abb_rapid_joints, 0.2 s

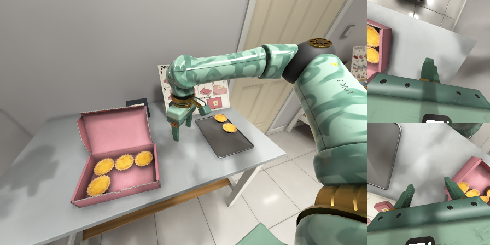R joints 126 44 -109 111 134 -98 63, 484 -191 135, 1 0 -100, -52 86 0, 76. L joints -34 128 39 105 136 -85 57, 499 328 122, 0 -1 -100, 9 100 -1, 0. Torso joints 230. Base. Head -28 40. Camera 189 -40 453, 68 -36 -64, -47 -88 0
T_ROB_R: MoveAbsJ [125.9,43.6,-108.5,111.0,134.0,-98.0,62.7], vmax, fine, tool0;
T_ROB_R: g_MoveTo 76.0;
T_ROB_L: MoveAbsJ [-33.7,127.6,39.3,105.1,136.4,-84.6,57.0], vmax, fine, tool0;
T_ROB_L: g_MoveTo 0.0;
Set_torso [230.2];
Set_base [0.0,0.0,0.0];
Set_head [-27.9,40.1];

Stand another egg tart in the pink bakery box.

T_ROB_R: MoveAbsJ [126.3,52.9,-109.5,111.5,133.8,-101.8,56.3], vmax, fine, tool0;
T_ROB_L: MoveAbsJ [-33.7,127.7,39.3,105.1,136.4,-84.6,57.1], vmax, fine, tool0;
T_ROB_L: g_MoveTo 0.4;
Set_base [0.0,-0.1,0.0];
